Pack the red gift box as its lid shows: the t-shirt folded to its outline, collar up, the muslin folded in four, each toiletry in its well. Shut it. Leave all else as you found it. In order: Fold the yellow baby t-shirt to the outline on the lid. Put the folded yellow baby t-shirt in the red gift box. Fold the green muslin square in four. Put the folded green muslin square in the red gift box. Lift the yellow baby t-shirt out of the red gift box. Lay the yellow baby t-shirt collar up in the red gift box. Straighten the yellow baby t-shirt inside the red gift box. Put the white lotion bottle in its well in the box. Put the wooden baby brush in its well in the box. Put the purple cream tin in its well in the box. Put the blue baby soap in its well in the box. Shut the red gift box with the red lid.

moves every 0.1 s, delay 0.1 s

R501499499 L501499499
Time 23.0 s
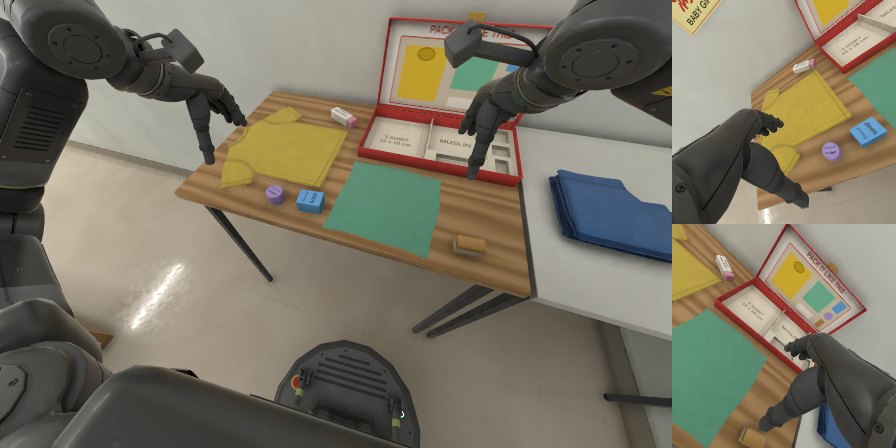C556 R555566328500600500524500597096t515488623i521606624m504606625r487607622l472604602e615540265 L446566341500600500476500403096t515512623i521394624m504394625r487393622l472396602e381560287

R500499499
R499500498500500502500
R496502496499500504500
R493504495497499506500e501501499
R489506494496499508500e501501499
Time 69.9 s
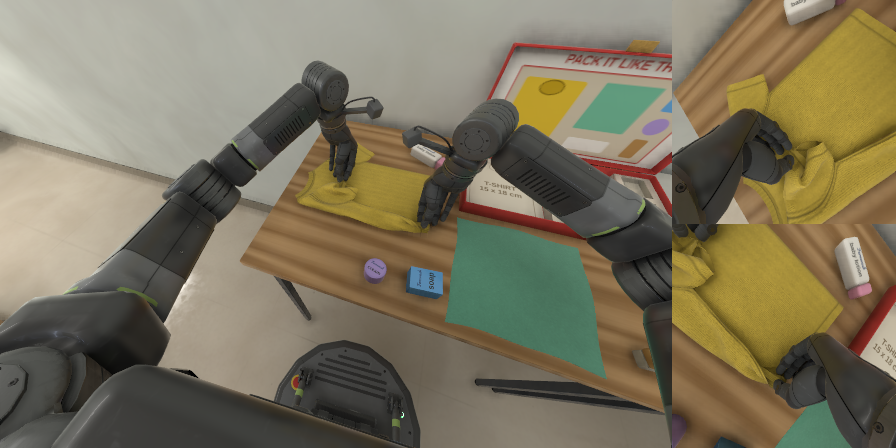C556 R548610320482582446518557580013t515534624i521562625m504561624r487564623l472564610e606572271 L500609357484587453456451425013t515466623i521438625m504438625r487436622l472435610e438576315

Rt500497501i500504501m500507502 Lt500504500
Rm500506502
Rm500506502
Rt500501500m500506502
Ri500503501m500506502 L500499499
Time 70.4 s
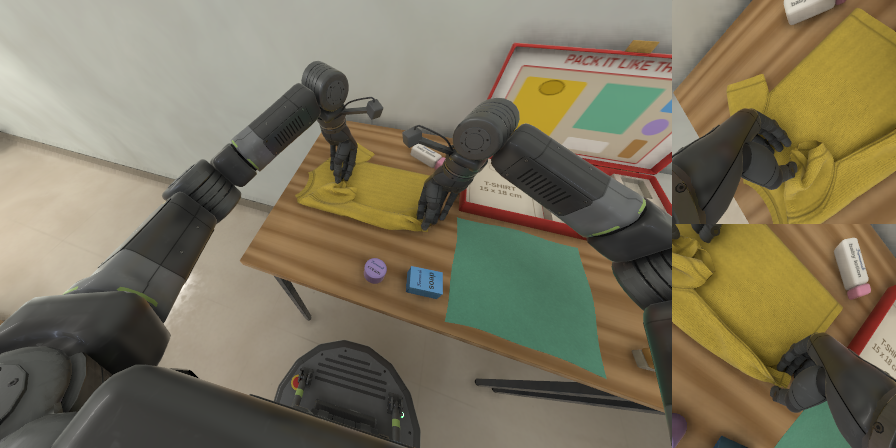C556 R548610320482582446518557580022t515528625i521565625m504565624r487567622l473568610e606572271 L501609357484587453456451425023t515472624i521435626m504434625r487434622l472432609e438577315

hold
Rm500507503
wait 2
R501497504m499507502 L502495504
R503493509 L503491509
R505489513502500500500 L504488513501501500500
R505486514505500499500i500499500m500503501r500499500 L505487513503501499500i500501500r500501500l500501500
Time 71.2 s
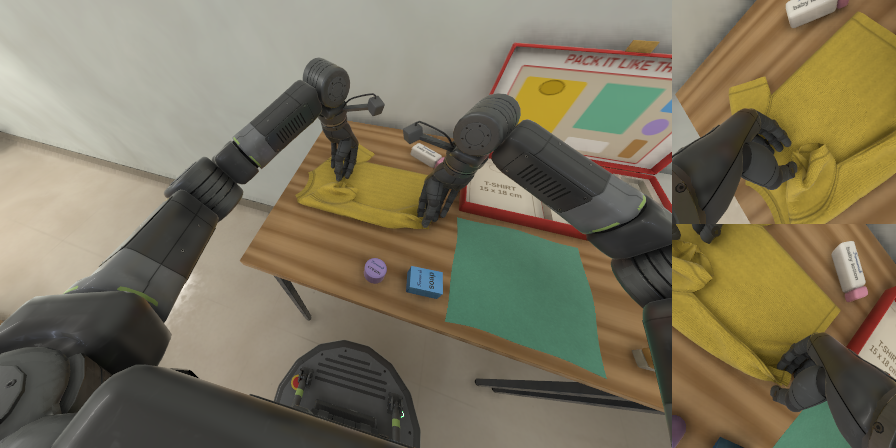C556 R548608322482582446518557580025t515528625i521567626m504569626r487567622l473568610e605571272 L501608359484587453456451425023t515472624i521435626m504434625r487434622l472432609e440575316

R504484513510500497500i500498500m500498500 L505485513507502497500t500499500i500500499m500501500
R504483512513500496500t500501500m501494499 L504483513510503495500i500501500
R504483511515500495500 L504483512511504494500t500497500i500502500
R504485511515500495500m500496499 L504484512510504495500t500500501i500500501
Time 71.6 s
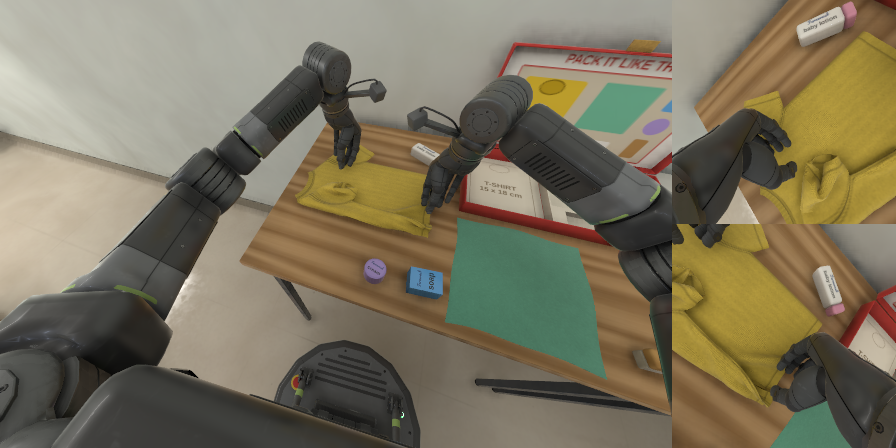C556 R550603328484588456520547586025t515528625i521566626m504569627r487566622l473568610e606568272 L503602365486591460452459423022t515472624i521435625m504434625r487435622l472433609e441572316

R504487510513500495500i500499499 L504487511509503495500
R503488509511500496500 L503489509508502496500t500501500i500499500
R501492505507500498500 L502493505505502497500
L501496501502501499500
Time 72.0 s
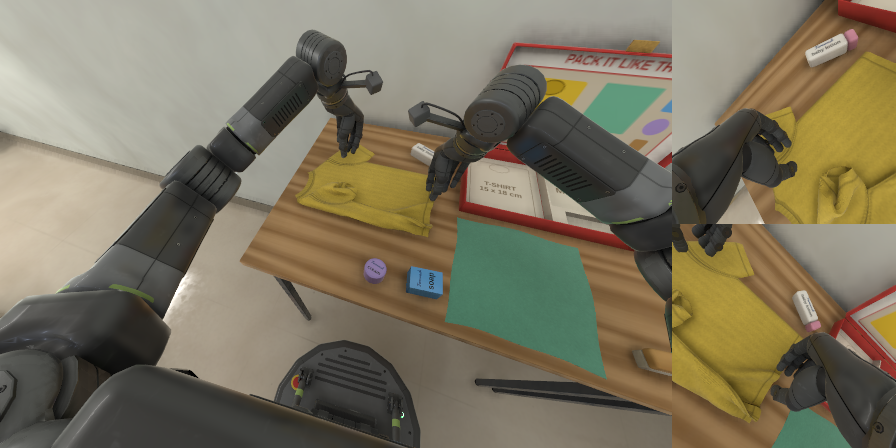C556 R552598334491596473523528593021t515529625i521565625m504565626r487566622l473568610e607565271 L505597370491596473446473420021t515472625i521435626m504435625r487435622l472433609e439571317

hold
hold
L499499499
hold
L498499499
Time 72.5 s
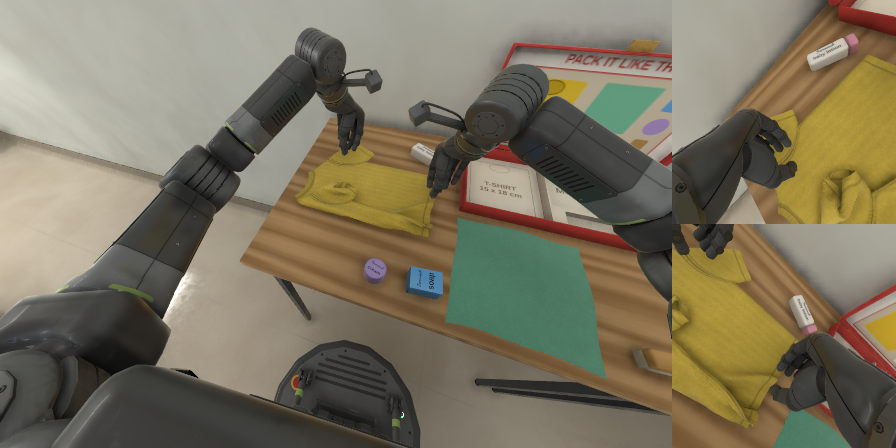C556 R552597334491597476523526594021t515529625i521565625m504565626r487566622l473568610e608565271 L505597371491596475445474421021t515472624i521435626m504435625r487435622l472433609e439571317

hold
hold
hold
R502502506502500499500l500499500 L502501505503502499500
R504504514505500498500t500501500m500499500r500499500 L505504512505505498500
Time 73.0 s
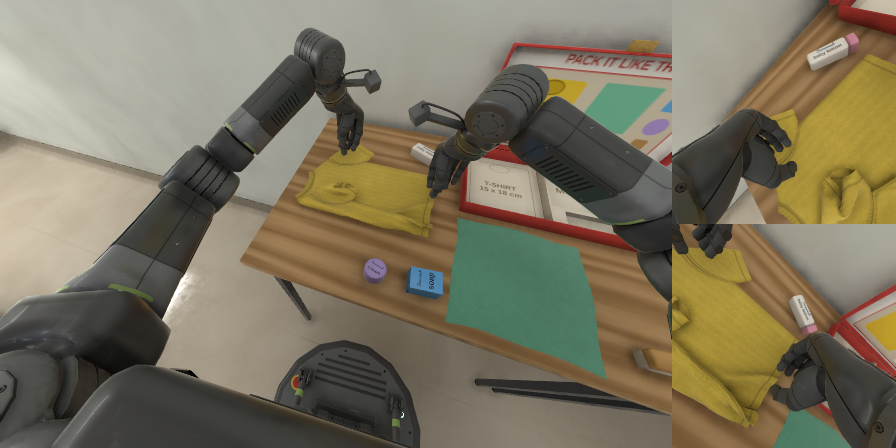C556 R552597334491597476523526594021t515529625i521565625m504565626r487566622l473568610e608565271 L505597371491596475445475421021t515472624i521435626m504435625r487435622l472433609e439571317

R506505519507500497500 L507506517507507496500
R508505521508501497500i500499501r500499500 L508506519508508496500i500499500r500499500l500499500
R508506523508500497500e499501501 L509507520509509496500
R508507524509500497500i500499500m500499500r500499500l500499500e498501502 L509508521509509496500
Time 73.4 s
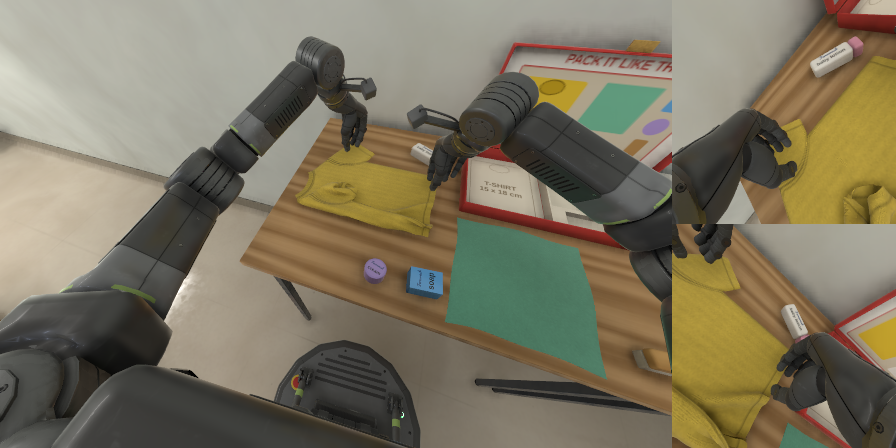C556 R555600343495599485524516596020t516530625i521565626m504564626r487565622l473567610e607566271 L508600379494599486436485425021t515471624i521435626m504435625r487434622l472432609e441571316

R509506525510500497500 L509508522509509495500
R509508524509500497500 L508508521508509495500
R507510520508500497500 L507511517507507496500
R505512515506500498500 L505513512506505497500
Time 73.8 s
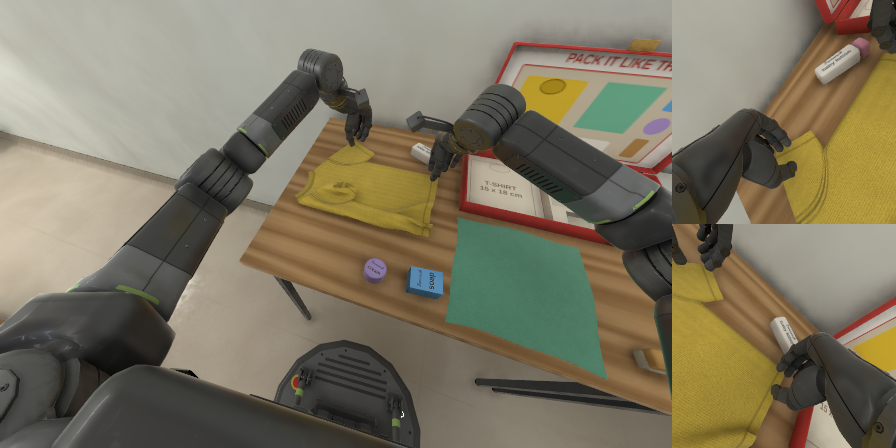C557 R559604354499600497524503597019t515529625i521564625m504563626r487564622l473566610e606567272 L512603388499600497426498433022t515471624i521434626m504435625r487434622l472432609e445572316

R502515508 L503515506
R501516502 L500515502501501499500
R500511499501500500500 L499510499
hold
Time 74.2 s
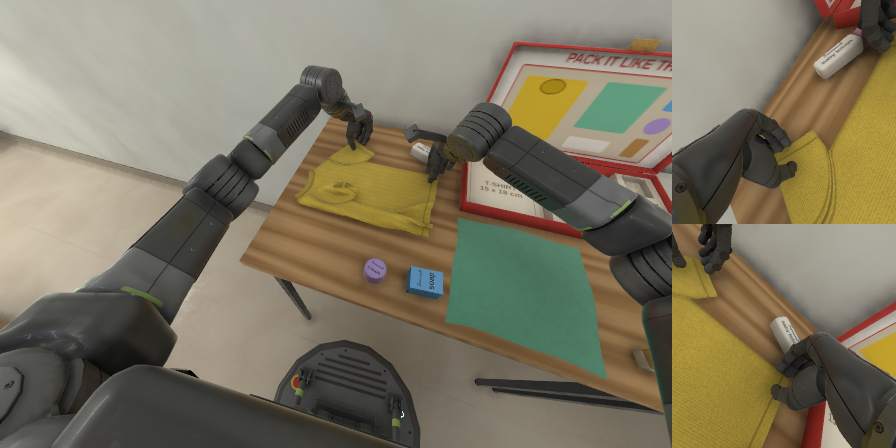C557 R560610357500600501524499597019t515529625i521564625m504563626r487564621l473566610e605571271 L513610391501600501424502435022t515471624i521434626m504435625r487434622l472432609e447575315

hold
hold
L500499499
R500500499 L500501499
R500503499 L500503499
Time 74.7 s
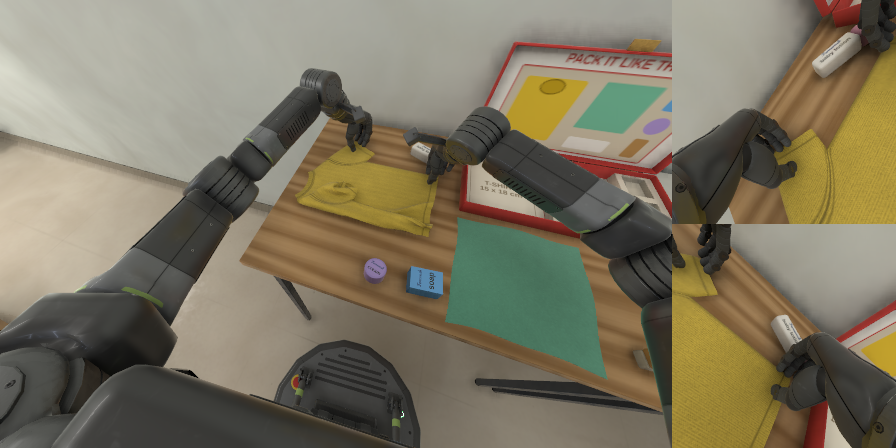C557 R560611357500600502524498597019t515529625i521564625m504563626r487564621l473566610e605571271 L513610391501600501424502435022t515471624i521434626m504435625r487434622l472432609e446576315

R499505499 L500505499
R499506499 L500505499
R500506499t500501500 L499505499t500501500
R500505499 Lm500499500
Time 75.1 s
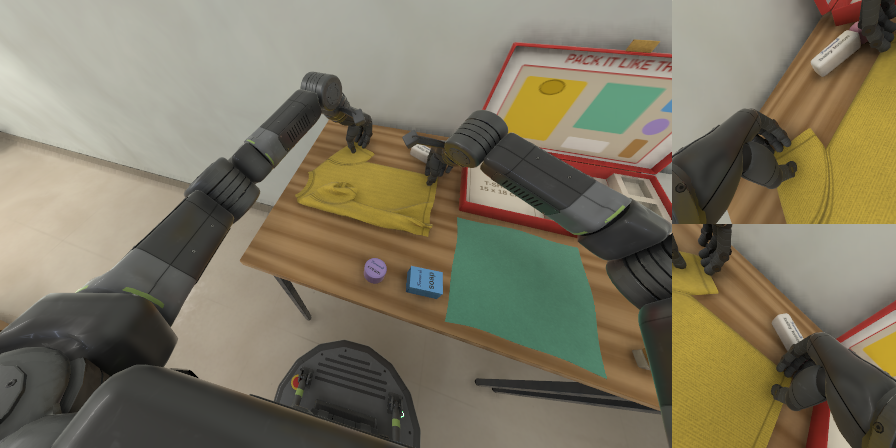C556 R560612357500600502524498597019t515530624i521564625m504563626r487564621l473566610e605572272 L513612392502600502424502435022t515471624i521434625m504435625r487434622l472432609e447576316

R500504500 L500504499
hold
R500503500 Lt500501501
hold
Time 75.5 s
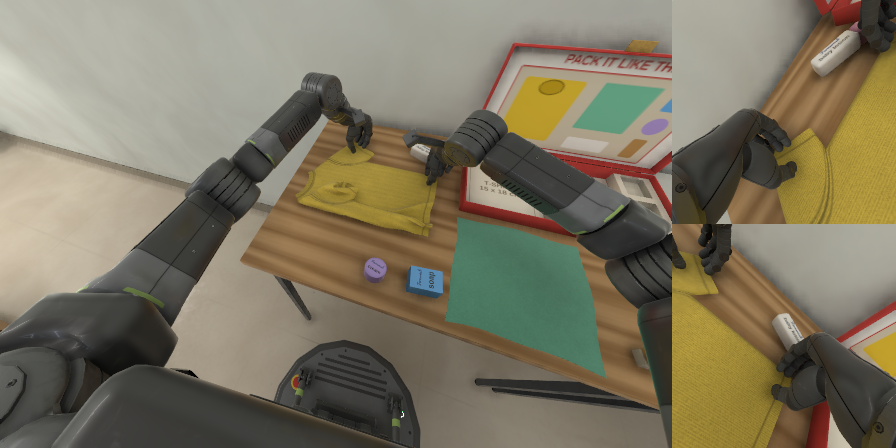C556 R560612358500600501524499597019t515530625i521564625m504563626r487564621l473566610e605572272 L514612392502600502424502435022t515472624i521435625m504434625r487434622l472432609e447576316

R500502499 L499503499m500499501
hold
Rt500501499
hold
Lt501501500
hold
R500502500498500500500 L499503499499500501500t501502500
R500503500496500501500 L500503499498500502500m499499500
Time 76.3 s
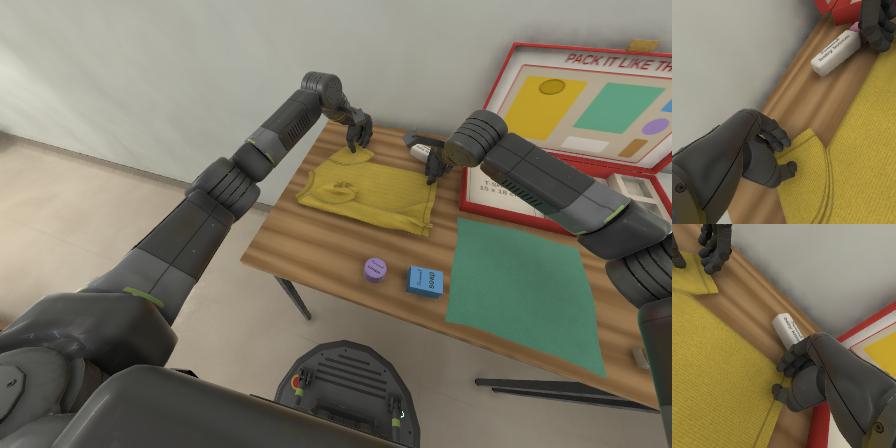C556 R560612358500600501524499597018t515531624i521564625m504563626r487564621l473566610e605572272 L513612392501600501424502435022t515472624i521434625m504434625r487434622l472432609e447576316

R500503500496500501500t500500501m500501500
R500502499t500501501i500499500m500499500r500499500l500498500 Lt500501500r500502500l500502500
Rt501503500i500498500r500494500l500494500 L498503498500500501500t500494499i500502500m500501500r500506500l500506500
R500503498t501512496i500493498m500496499l500493500 Lt501487497i500506499m501503500
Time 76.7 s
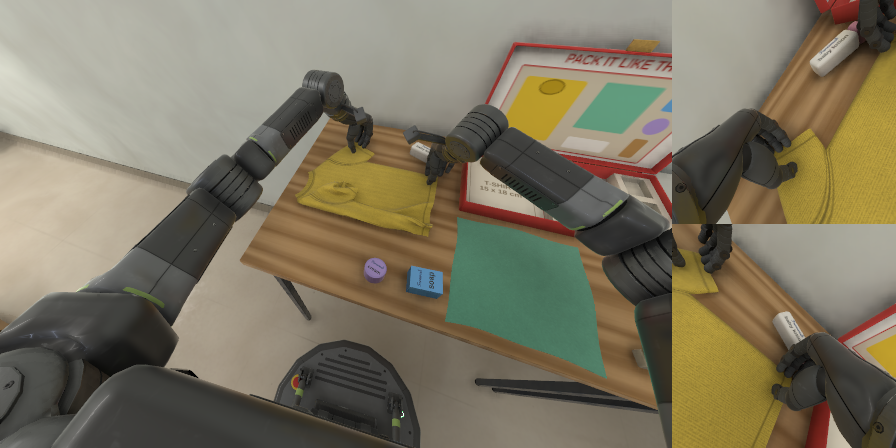C556 R560612358499600498524503597017t515531624i521563625m504562625r487563622l473565610e604572273 L514612392500600500424500436022t515473624i521435625m503435625r487435622l472433609e449575316

R500503497t502521493i500489497m500493498r500494500 L498504497t502478493i500511497m501506498
Rt502523491i499488496m501493498 Lt503473489i499515495m501508497r500502500l500502500
Rt502518492i499491496m501494498l500498500 L497503498m500507498r500502500l500502500
R499502498t502516492i499489496r500498500 L497502498i499510496r500503500l500503500
